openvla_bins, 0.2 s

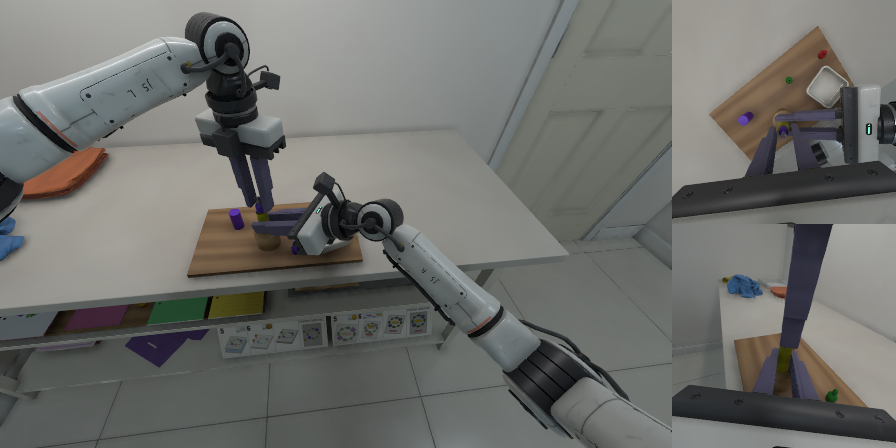R -151 -3 566, -86 2 52, 38 -65 66, 21. L -148 -43 527, 0 71 71, 93 26 -27, 27. Camera 471, 0 -71 -70

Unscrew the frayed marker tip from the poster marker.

128 128 128 128 128 128 0 128 128 128 128 184 184 54
